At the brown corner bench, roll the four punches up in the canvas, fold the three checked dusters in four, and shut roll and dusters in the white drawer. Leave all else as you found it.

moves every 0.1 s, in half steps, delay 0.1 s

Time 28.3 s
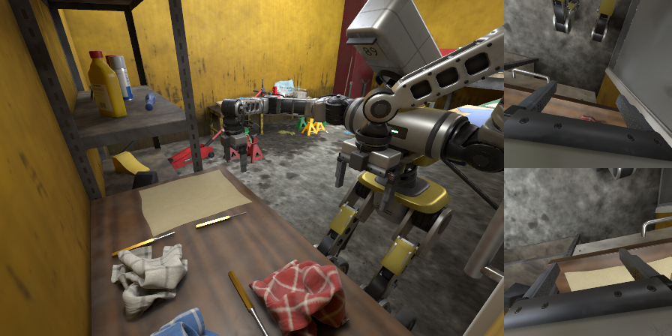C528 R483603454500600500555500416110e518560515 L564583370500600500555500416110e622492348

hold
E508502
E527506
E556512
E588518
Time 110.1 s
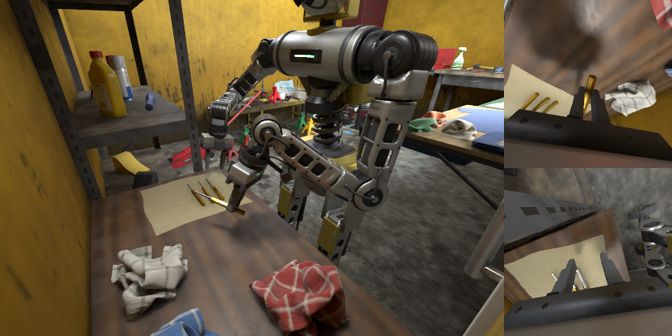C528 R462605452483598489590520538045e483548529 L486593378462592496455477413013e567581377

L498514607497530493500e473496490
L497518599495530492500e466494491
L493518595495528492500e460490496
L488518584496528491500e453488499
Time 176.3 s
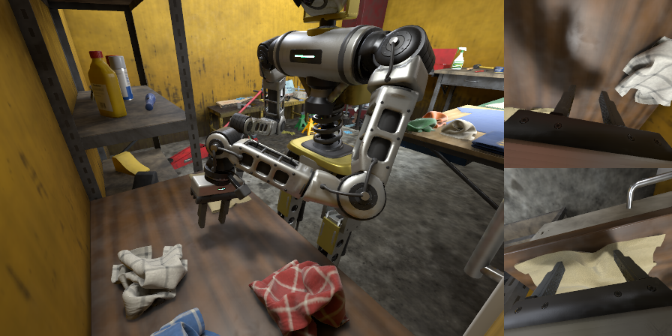C528 R478611434476596485552499415091e523577504 L473600368479598497416480450044e549566346

R514506508
R512508507499500497503
R512508507
R512508507501502498504
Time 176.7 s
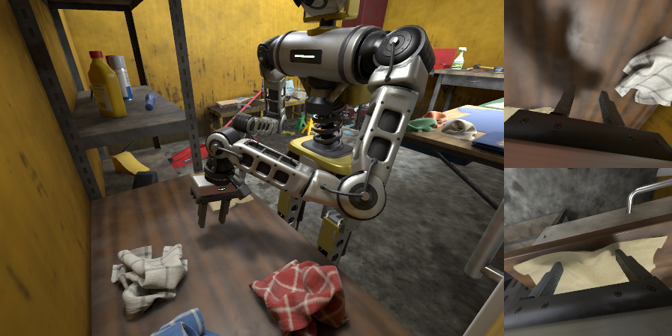C528 R480611435476596485552500415097e524577505 L473600368479598497416480450044e549566346

R514508508
R514510508499500497503
R514510508
R510510506
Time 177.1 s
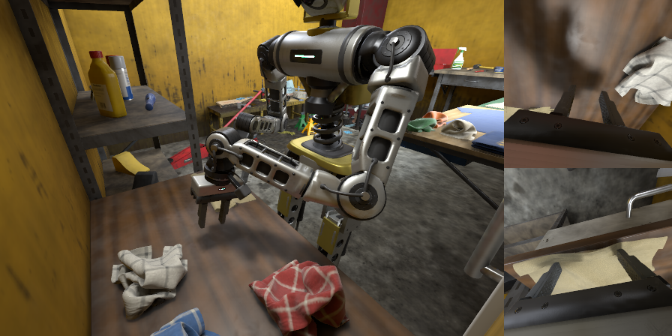C528 R482611436476596485552500414103e526576507 L473600368479598497416480450044e549566346

R507510504
hold
hold
hold
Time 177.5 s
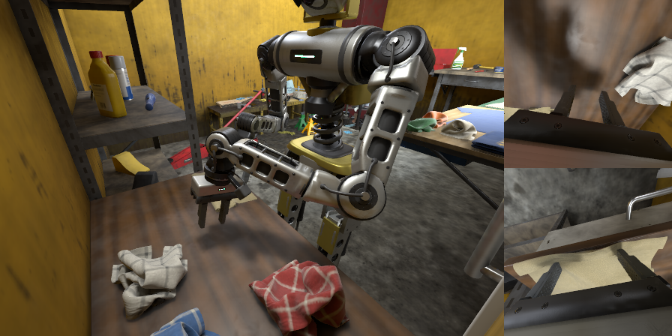C528 R483611437476596485552500414104e527575508 L473600368479598497416480450044e549566346

hold
hold
hold
hold
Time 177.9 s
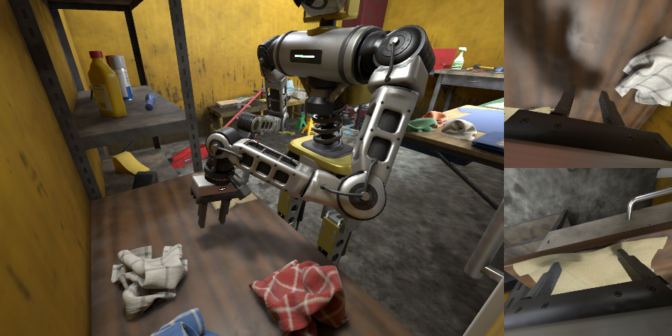C528 R483611437476596485552500414104e527575508 L473600368479598497416480450044e549566346

hold
hold
hold
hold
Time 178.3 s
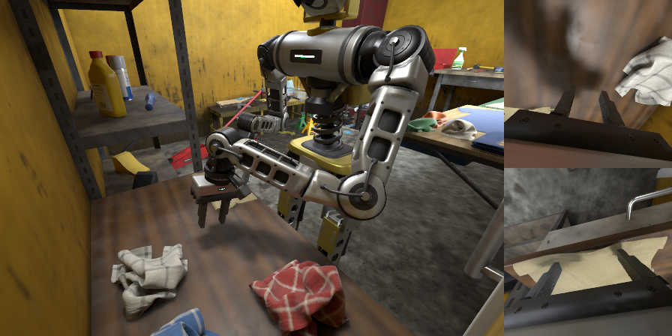C528 R483611437476596485552500414104e527575508 L473600368479598497416480450044e549566346

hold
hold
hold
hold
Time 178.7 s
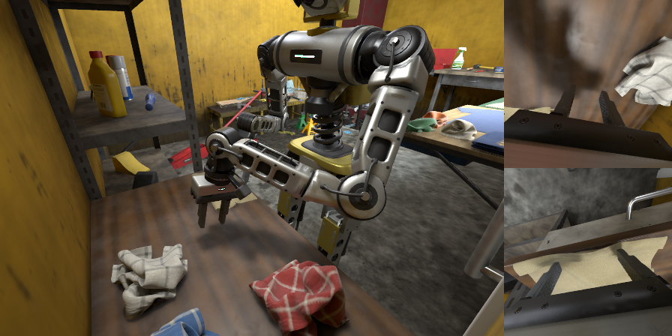C528 R483611437476596485552500414104e527575508 L473600368479598497416480450044e549566346

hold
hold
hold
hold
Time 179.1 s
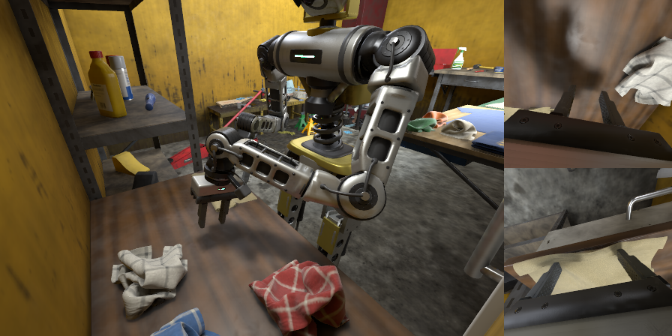C528 R483611437476596485552500414104e527575508 L473600368479598497416480450044e549566346

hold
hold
R504502500499500497497
R503494499500502496490
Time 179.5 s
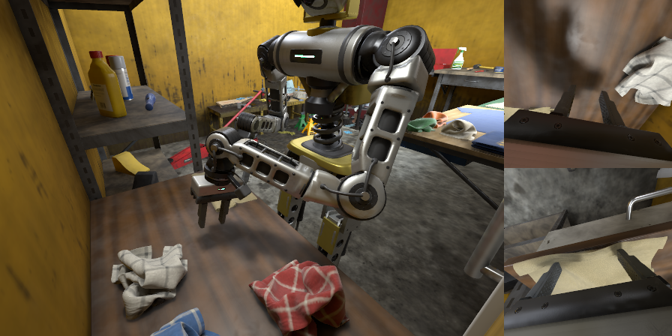C528 R483611437476596485552500414101e527575508 L473600368479598497416480450044e549566346

R497484493500502496500
R488476488500502496492
R482476480
R475478468499500497491
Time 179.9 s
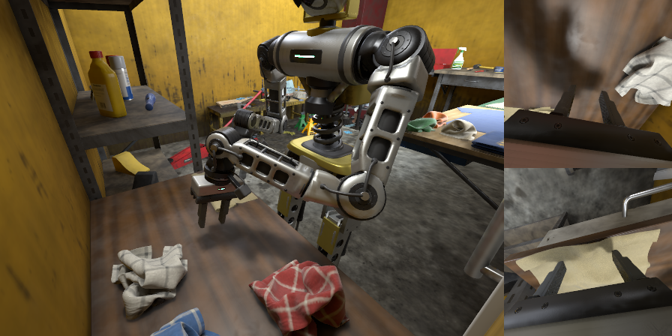C528 R482607435479597486551499414086e525577504 L473600368479598497416480450044e549566346

R470482461
R468488461500500500497
R472496466
R476500471
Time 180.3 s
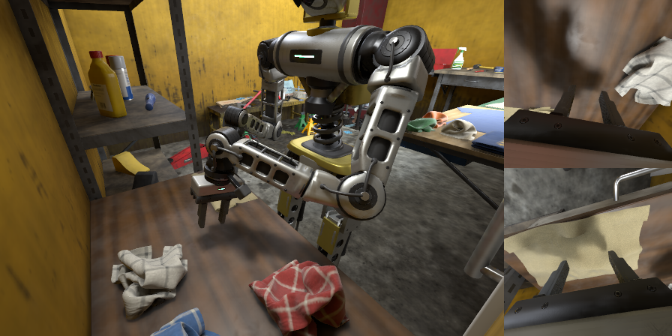C528 R475604427479597486551498414074e518580494 L473600368479598497416480450044e549566346

R477506476
R479510480500500500496
R483510485
R489510491
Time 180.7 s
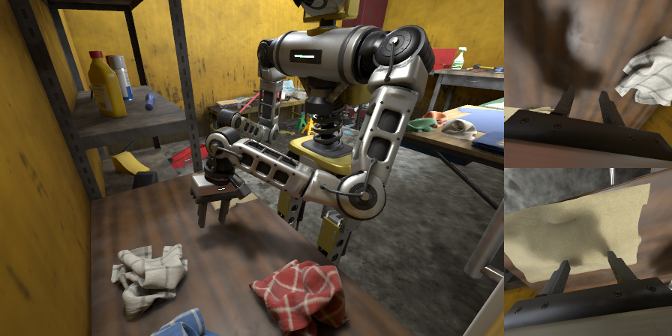C528 R470605422480597486551498414070e514581487 L473600368479598497416480450044e549566346

hold
R498502499
hold
hold
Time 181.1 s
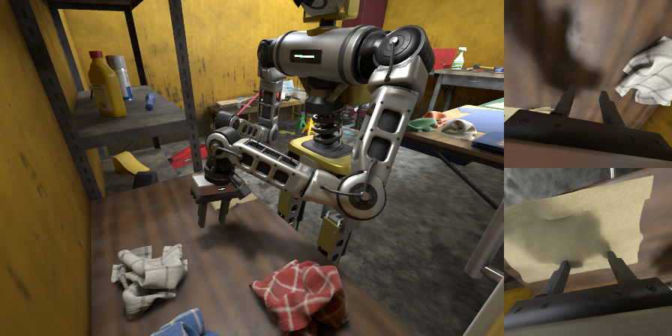C528 R469606421479597486551498414070e513581486 L473600368479598497416480450044e549566346

hold
hold
R500502500
R500504500
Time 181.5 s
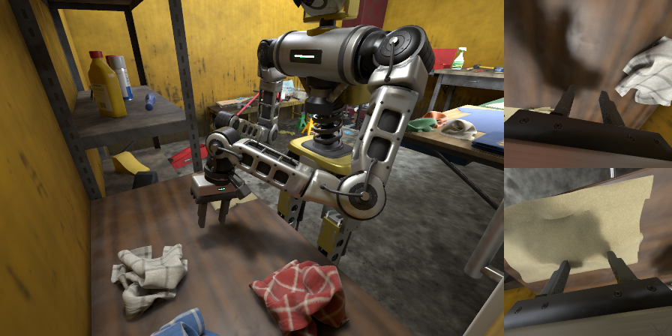C528 R469606421479597486551498414070e513581486 L473600368479598497416480450044e549566346

R500506500
hold
R498504499
R493504496
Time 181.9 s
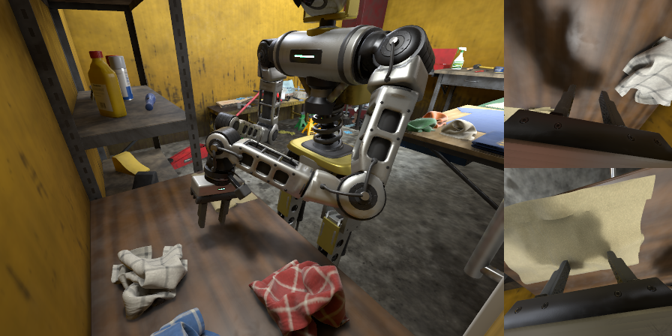C528 R469607421479597486551498414070e513581487 L473600368479598497416480450044e549566346

R488504493
R486502492
R486500492
R486500492
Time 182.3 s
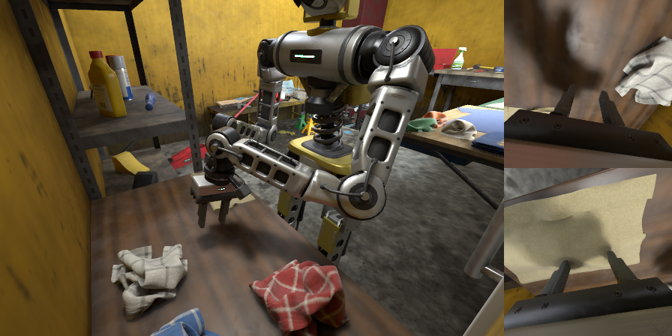C528 R466607419479597486551499414070e511581485 L473600368479598497416480450044e549566346

R488498493
R486498492
R486500492
R488500493
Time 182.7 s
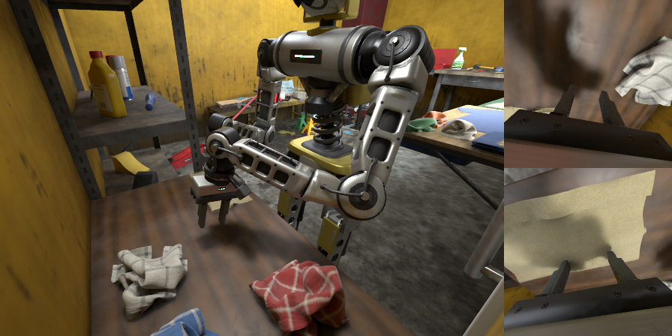C528 R464607418479597486551498414070e509581483 L473600368479598497416480450044e549566346

R488498493
R486498492
R485500493
R485502493
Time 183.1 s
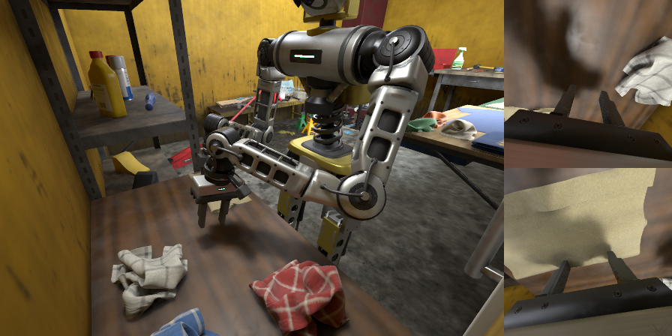C528 R461607416479597486551498414070e508581481 L473600368479598497416480450044e549566346

R486500492
R488498493
R488500493
R486500492
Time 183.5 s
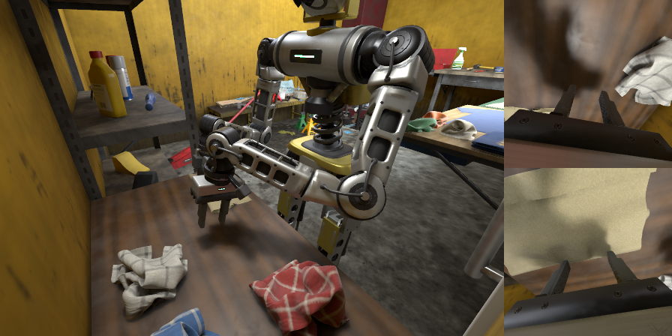C528 R458607415479597486551498414070e506581479 L473600368479598497416480450044e549566346

R486500492
R488500493
R488500493
R488498493
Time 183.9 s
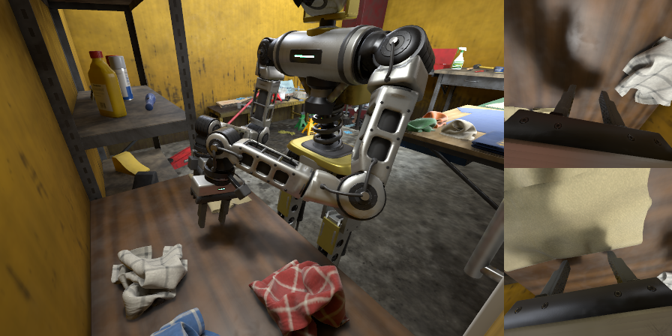C528 R455607413479597486551498414070e503581477 L473600368479598497416480450044e549566346

R486500492
R485500493
R487500494
R493500496
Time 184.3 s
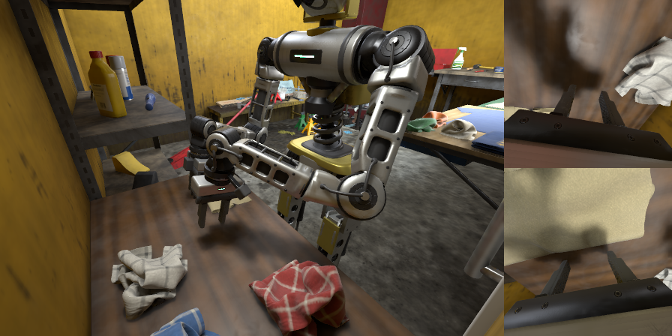C528 R452607411479597486551498414070e501580475 L473600368479598497416480450044e549566346

hold
hold
R502494501
R505490503
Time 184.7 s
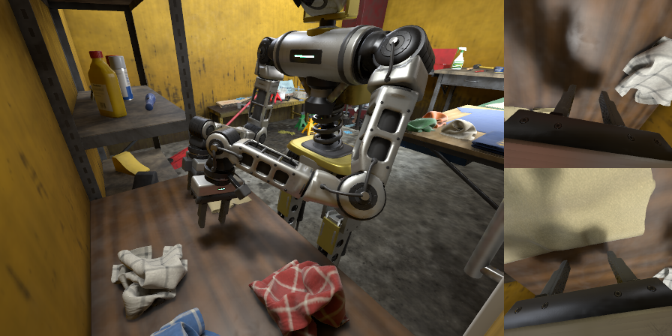C528 R452607411479597486551498414070e501580474 L473600368479598497416480450044e549566346

R510488506499500502500
R515490509501500503500
R526494516
R535498519
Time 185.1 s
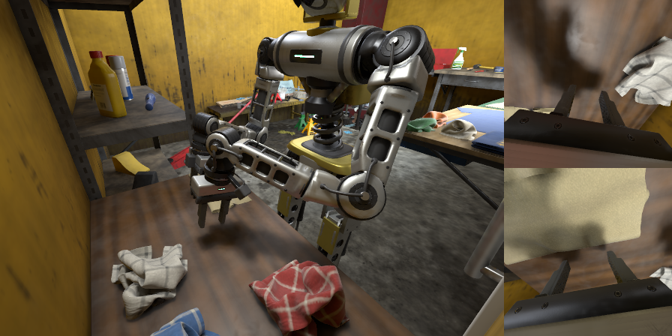C528 R456604413478597486551499414070e503580477 L473600368479598497416480450044e549566346

R542500523
R542502523
R533504518
R521504511
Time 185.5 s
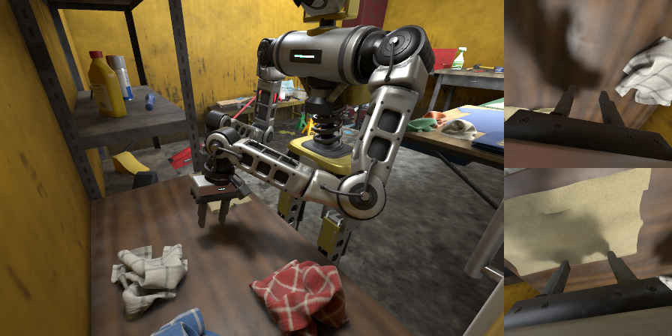C528 R464604418478597486551499414070e509581482 L473600368479598497416480450044e549566346

R510506506
R505508503
hold
hold
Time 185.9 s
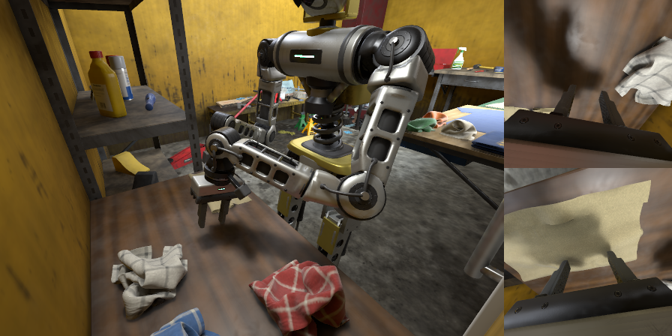C528 R466606419478597486551499414070e511581484 L473600368479598497416480450044e549566346

hold
R500502500
R500504500
R500506500
R500506500
R500506500
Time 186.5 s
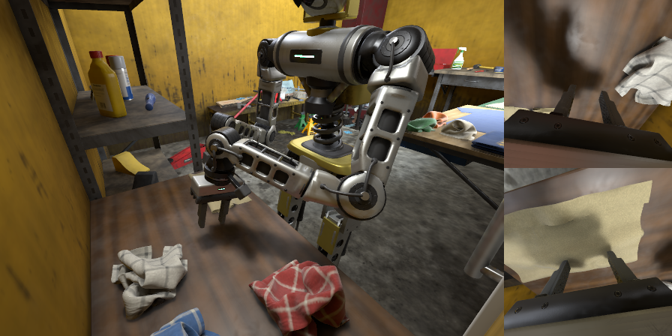C528 R466606419478597486551499414070e511581484 L473600368479598497416480450044e549566346

R500508500
R500508500
R500508500
R500510500
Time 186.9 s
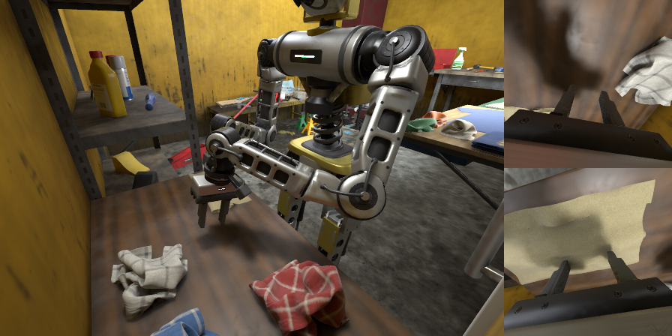C528 R466607419478596486551499414070e511581484 L473600368479598497416480450044e549566346

R500514500
R500500500
hold
hold
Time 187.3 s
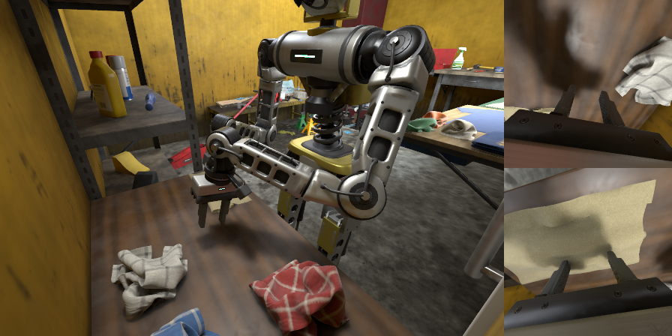C528 R466607419478597486551500414070e511581484 L473600368479598497416480450044e550566346

hold
hold
hold
R500502500
